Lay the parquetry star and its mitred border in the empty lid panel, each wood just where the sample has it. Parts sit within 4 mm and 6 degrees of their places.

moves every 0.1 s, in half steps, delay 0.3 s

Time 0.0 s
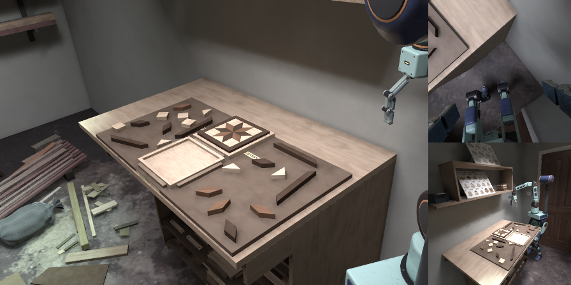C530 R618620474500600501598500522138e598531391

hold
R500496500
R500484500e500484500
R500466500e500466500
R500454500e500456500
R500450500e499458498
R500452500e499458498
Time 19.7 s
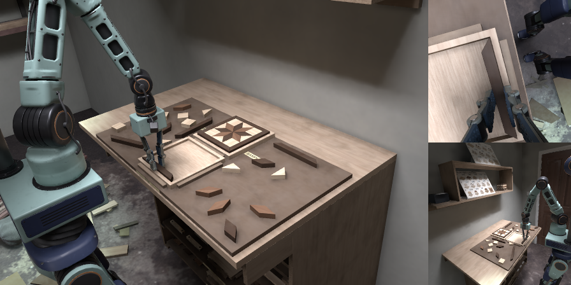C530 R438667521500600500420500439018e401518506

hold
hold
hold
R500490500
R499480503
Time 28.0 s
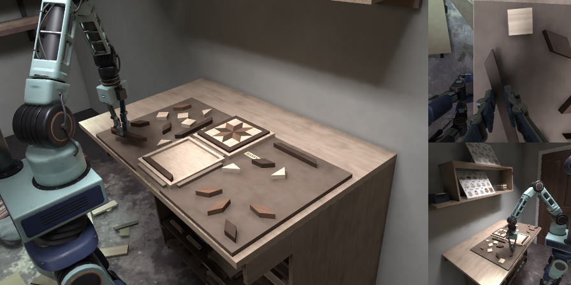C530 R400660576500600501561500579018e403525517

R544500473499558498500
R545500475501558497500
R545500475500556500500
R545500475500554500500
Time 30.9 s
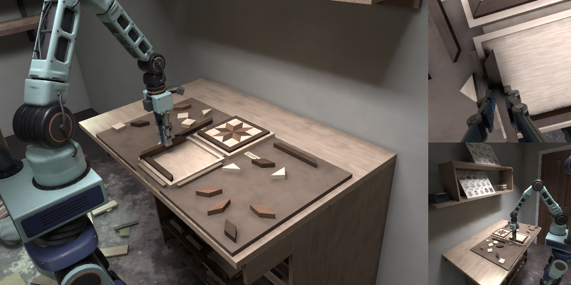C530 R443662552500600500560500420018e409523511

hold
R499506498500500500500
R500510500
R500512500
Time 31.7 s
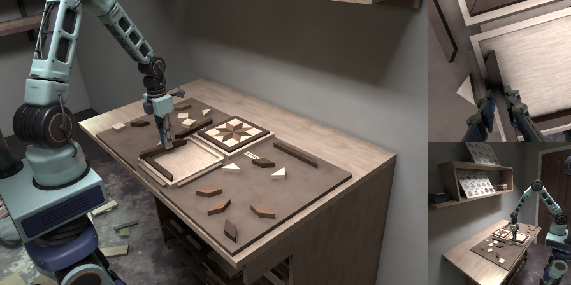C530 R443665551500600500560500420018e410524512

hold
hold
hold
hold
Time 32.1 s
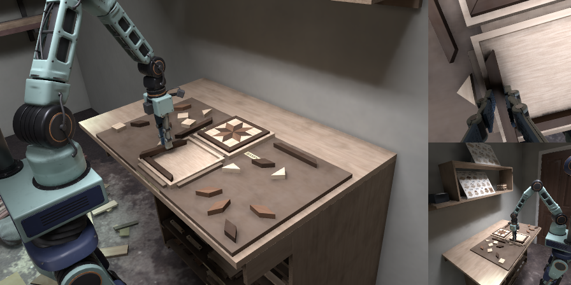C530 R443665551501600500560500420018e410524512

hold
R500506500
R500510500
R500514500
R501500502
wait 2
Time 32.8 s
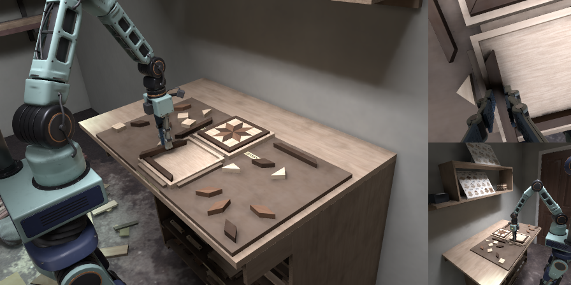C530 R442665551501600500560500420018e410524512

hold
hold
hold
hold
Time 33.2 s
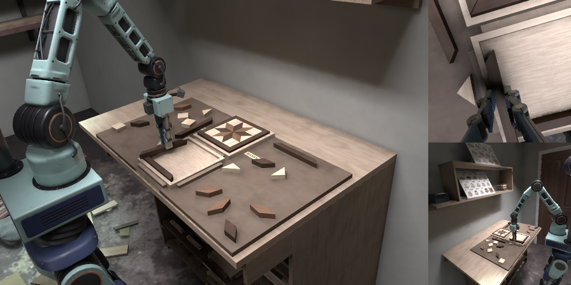C530 R443665551500600500560500420018e410524512

R500492500
R500486500
R500482500
R500482500
R500488500
hold
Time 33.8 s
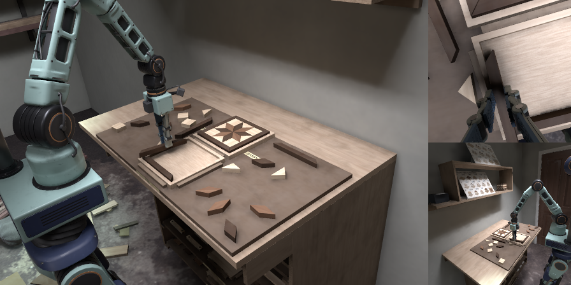C530 R443663551500600500560500420018e410523511

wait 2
R499502503
R498506505500502500500
R498508505
R499508503
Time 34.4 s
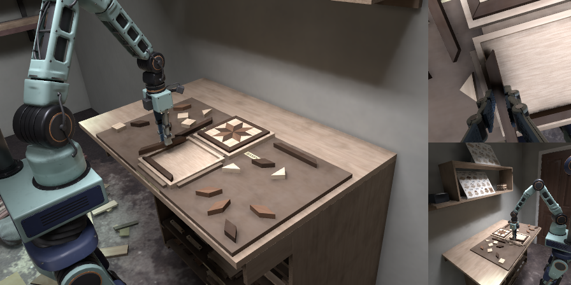C530 R443661551501600500560500420018e409522509

R501506497
R503506494502500499500
R502506495
R499506498501500497500
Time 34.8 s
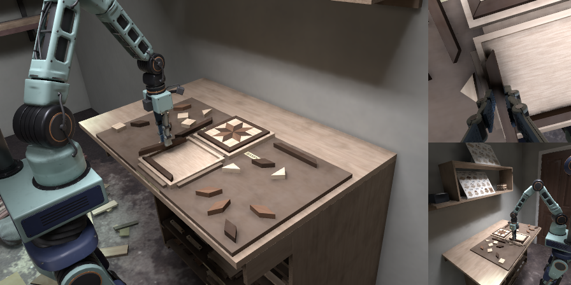C530 R442662552500600500559500419018e409523511

R500504500501500497500
R499502498
R499504498
R500506500499500503500
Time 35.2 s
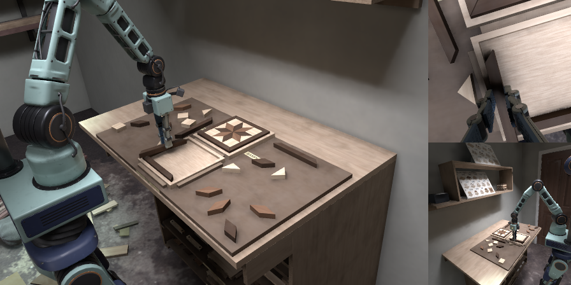C530 R443664551502600501559500419018e409523511

R499510503497500504500
R499512503
R500500500
hold
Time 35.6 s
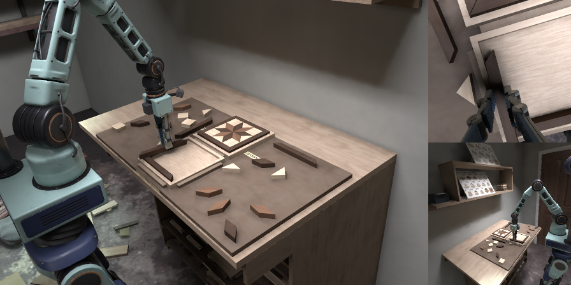C530 R442665551501600501559500419018e410523511

hold
hold
hold
hold
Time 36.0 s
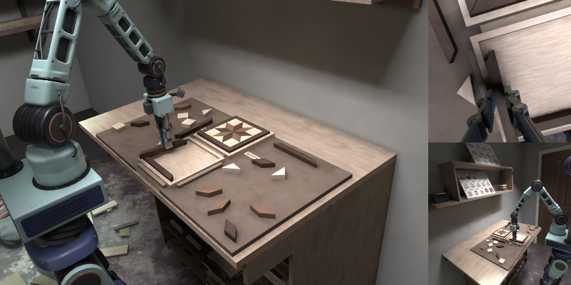C530 R443665551501600500559500419018e410524512

hold
R500504500
R500508500
R498512501
R498514501
R501500502
hold
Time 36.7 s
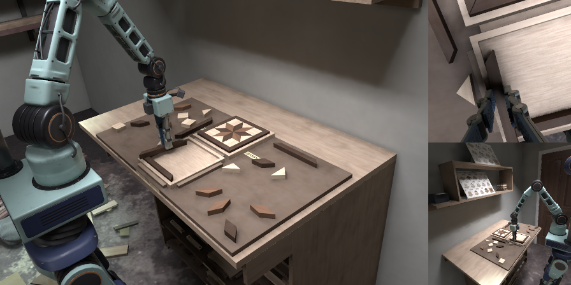C530 R443665551501600500559500419018e410524512

hold
hold
hold
hold
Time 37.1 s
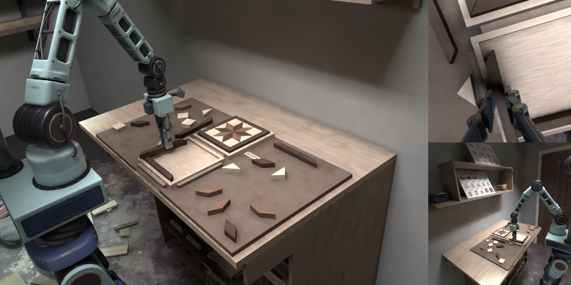C530 R443665551501600500559500419018e410524512

R500492500
R500484500
R500480500
R500482500
R500490500
R500496500
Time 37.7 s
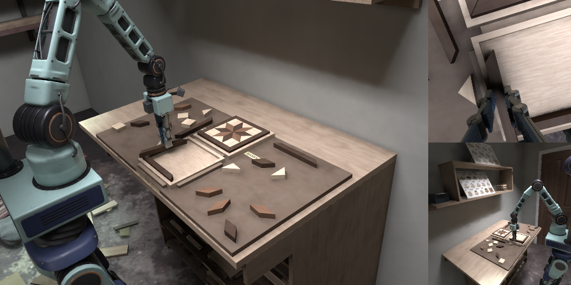C530 R443663551501600501559500419018e409523511

hold
hold
hold
R498502501
R499506503503500501500
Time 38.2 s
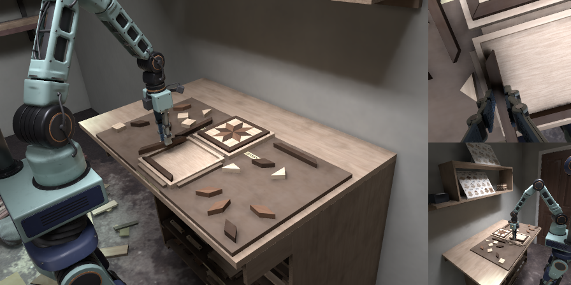C530 R443661551501600501559500419018e409522509

R498508505504500500500
R499508503
R501508497
R503508494502500499500
R504506495
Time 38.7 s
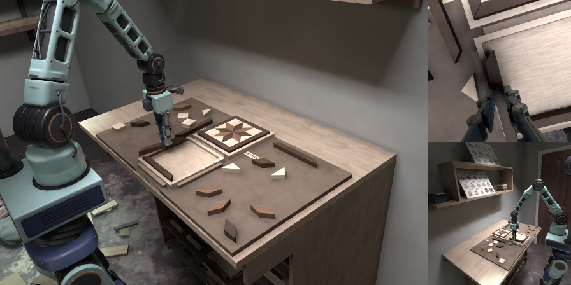C530 R442662552501600502559501419018e409522509

R501504497503500498500
R497504499
R497502499
R497504499
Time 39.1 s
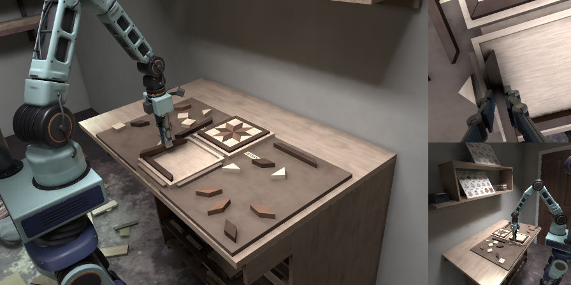C530 R443664551501600504559502419018e410522509

R500506500498500501500
R500510500497500502500
R501512502
R499514503
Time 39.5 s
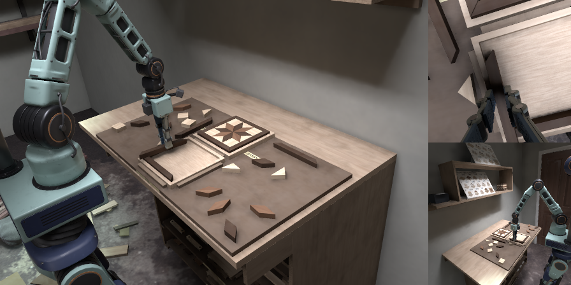C530 R442664551502600504559502419018e410522509

R500500500500500500500
hold
hold
hold
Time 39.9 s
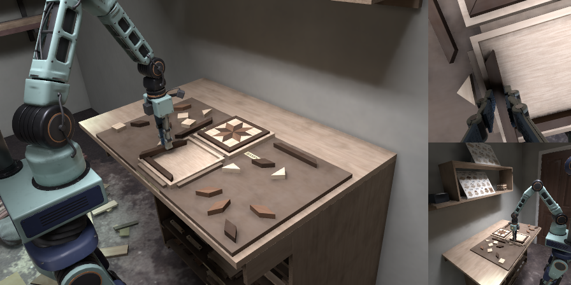C530 R443665551501600502559501419018e411523511

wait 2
R500502500
R500506500
R498512501501500502500
hold
R501500502500500500500
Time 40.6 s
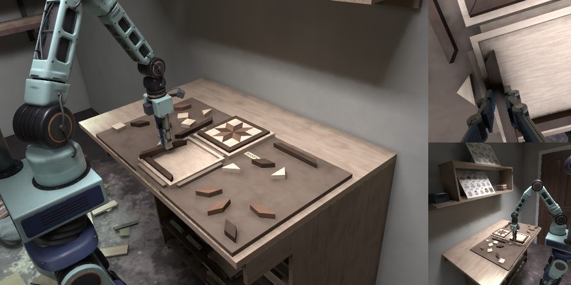C530 R443665551501600502559502419018e411523511

hold
hold
hold
hold
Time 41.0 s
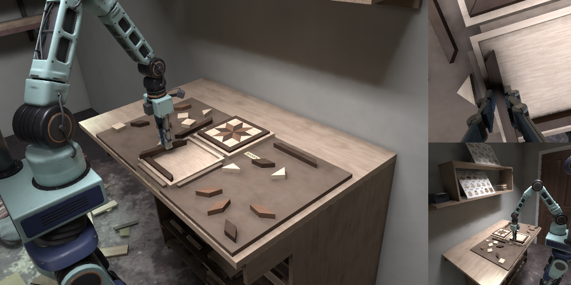C530 R443665551500600502559502419018e411523511

hold
R500492500496500500500
R500484500
R501480502496500500500
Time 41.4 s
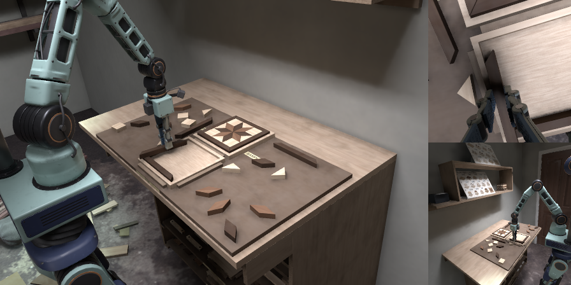C530 R443665551500600503559502419018e411523511

R500482500
R500488500
R500496500
hold
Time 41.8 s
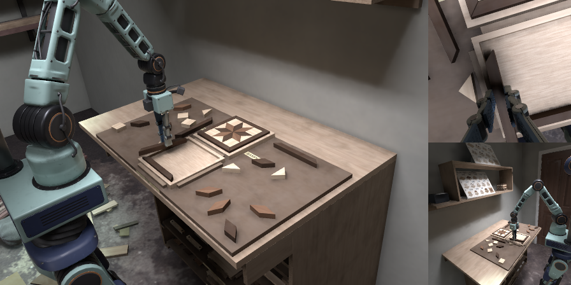C530 R443662551500600500559500419018e409523510

hold
R500496500
R502492499
R508488491502500499500
R519488480
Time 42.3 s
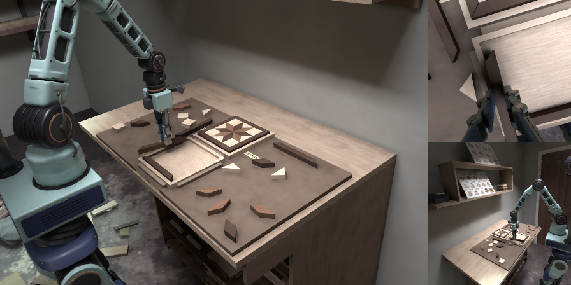C530 R443661551500600499559499419018e409522510

R542492453503500496500
R564496427503498496500
R579500412504498495500
R584504409503500494500
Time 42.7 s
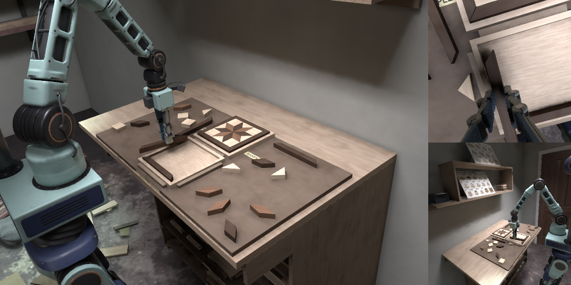C530 R445659549501600500559500419018e409521507

R579508412502500492500
R570510421
R549508445500500496500
R527506471
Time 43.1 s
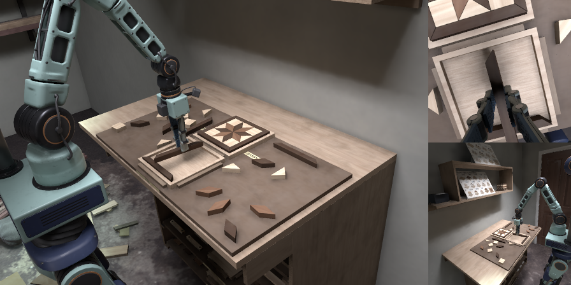C530 R461659531504600503560500420018e416519498

R508504491
hold
hold
hold
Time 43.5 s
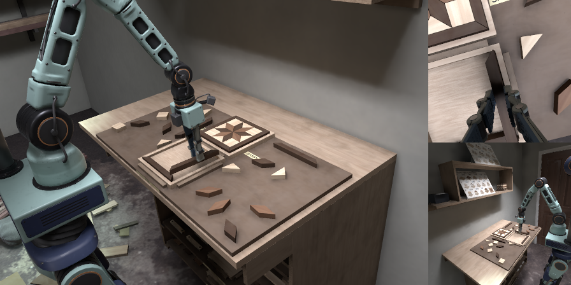C530 R472660519507600504560499420018e422519493

R498502501503498498500
R497506499506498494500
R496510497508498493500
R496510497506500494500
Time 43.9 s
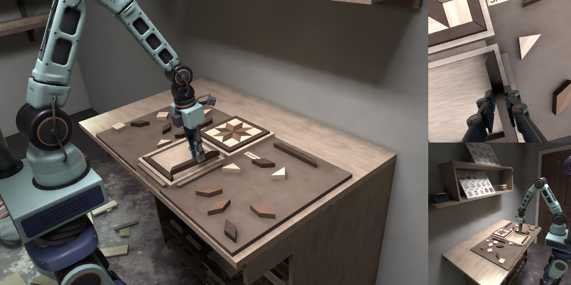C530 R472661519508600504560498420018e422519494

R500508500
R501506502
R497506504
R497506504502500499500
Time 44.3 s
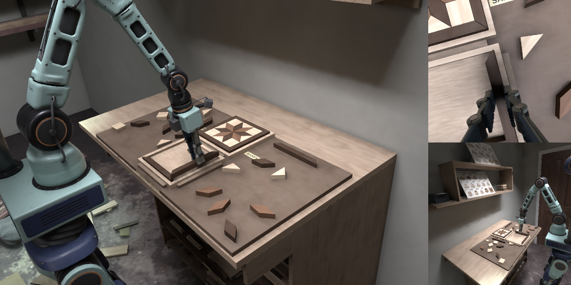C530 R472662518512599509561500420018e422519492

R498508501503500498500
hold
R497502499
R497502499
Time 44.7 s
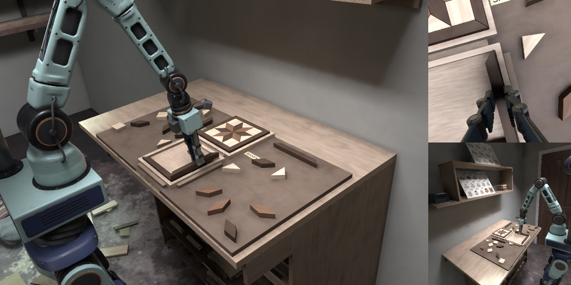C530 R471664519513599509560500420018e423519492

R499506498498500501500
R499508498
R502510499498500501500
R502508499498500501500
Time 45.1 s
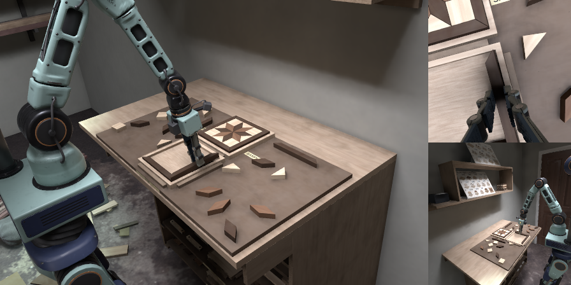C530 R471665519513599510561500420018e424519492

hold
R500500500500500500510
R500500500500500500506
hold
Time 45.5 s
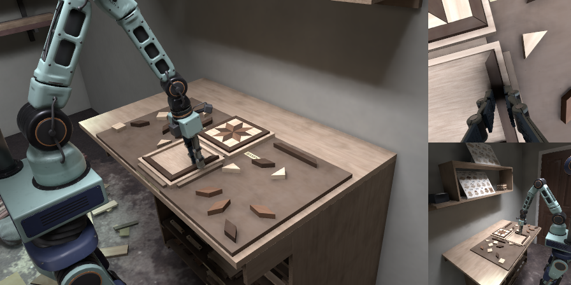C530 R471667519512599509561500420018e425521493

hold
hold
hold
R500486500
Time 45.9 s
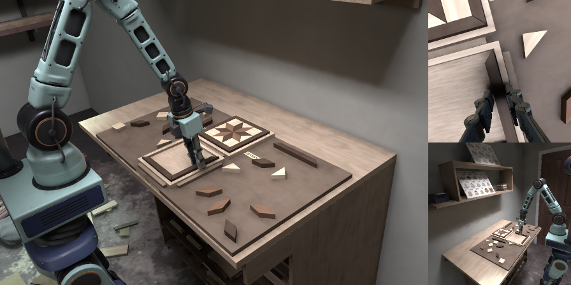C530 R471667519512599509560500420025e426521493

R500472500
R498464501
R494464506500500500530
R477476524
R457488545498498501500
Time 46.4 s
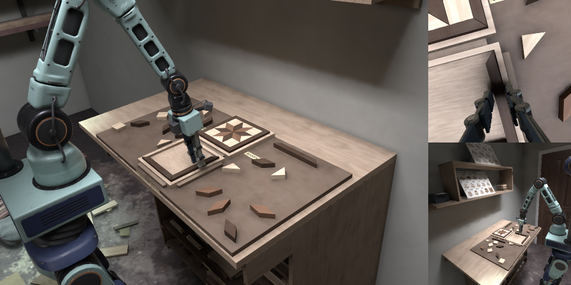C530 R471664519512599509561500420025e423519492

R434494570497496502500
R419498585497496504500
R411500594497496504500
R411500594497498504500
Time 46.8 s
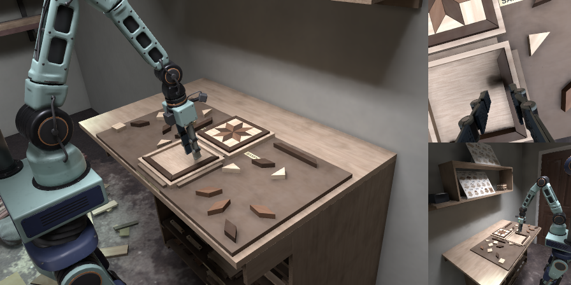C530 R466658524512599508561500421043e416517492

R408500593497496504500
R409500595497496504500
R409502595497496504500
R409500595498496505500
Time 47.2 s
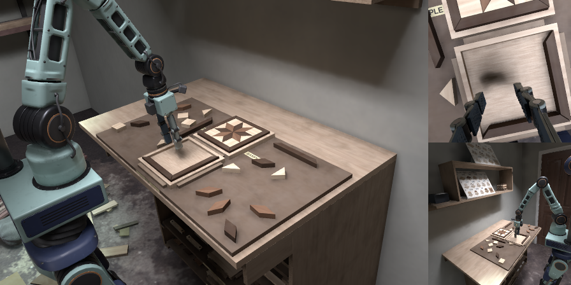C530 R448658543509599506563499422055e407517502

R408500593498496505500
R408500593497496504500
R409500595497496504500
R407502596498496505500e459534550
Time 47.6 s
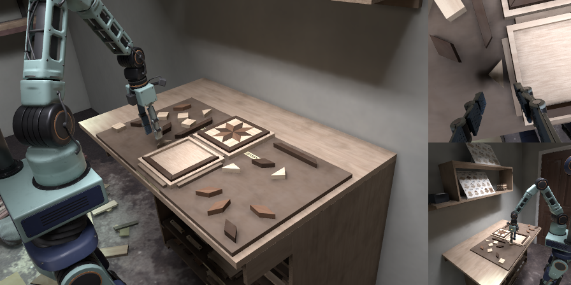C530 R428658564506600504565499424055e398521511

R411506594500496504500
R411512594499496503500
R417518586499496503500
R428522575500496504500
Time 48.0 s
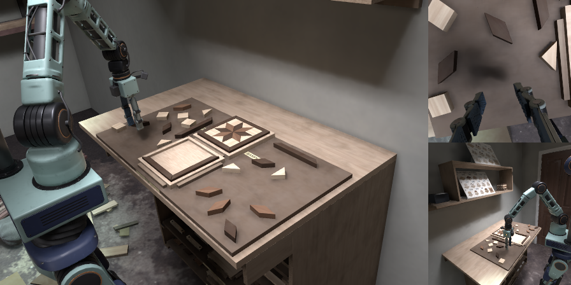C530 R408658584503600501567499426055e390528522

R449518552
R473514529501500502500
R490506510
hold
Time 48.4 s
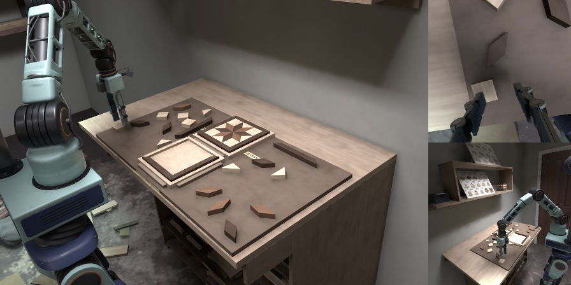C530 R390661603501600499569499428055e382539534

hold
hold
hold
R503510501
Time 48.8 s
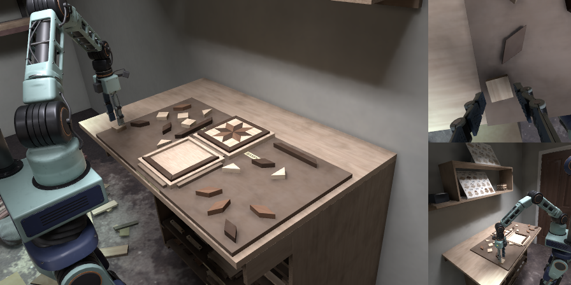C530 R386663607500600499569499428055e381542536

R503518501
R503522501
R501520502
R500516500
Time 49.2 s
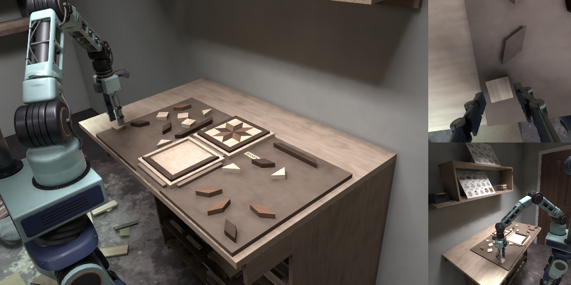C530 R386664607500600500569500428054e381542536

R500510500
hold
R500502500500500500481
R500500500
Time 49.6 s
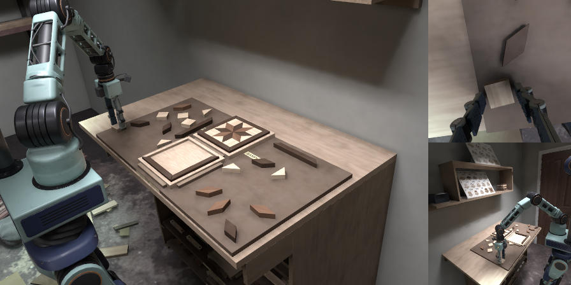C530 R386668607500600500569500428055e381545538

hold
hold
hold
hold
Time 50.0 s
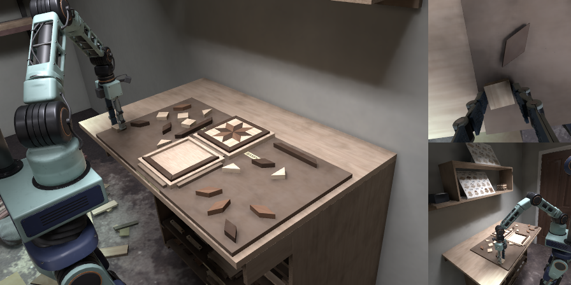C530 R386669607500600500569500428044e381545538

R500498500
R500484500
R502470499
R506462490
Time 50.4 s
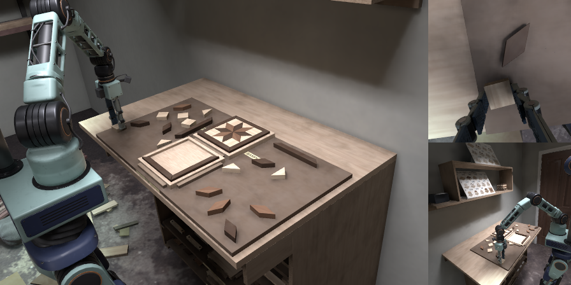C530 R386669607500600500569500428043e381545538

R517462477
R539472451500502500500
R556484425498504501500
R567494407498504501500
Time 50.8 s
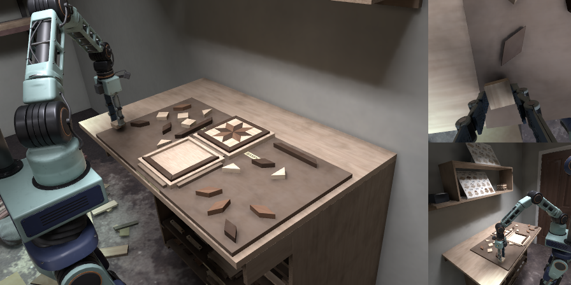C530 R387663606500600500569500428043e382541536

R574498399498504501500
R575500396497504499500
R576500395497504499500
R574498399498504501500
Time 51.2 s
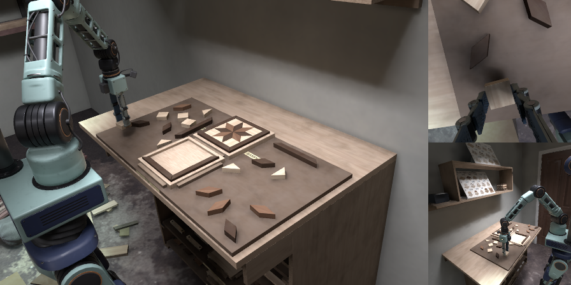C530 R398659591500600500568500427043e387531527

R576500398498504501500
R575500396499504498500
R573500397499504498500
R576500395497504499500
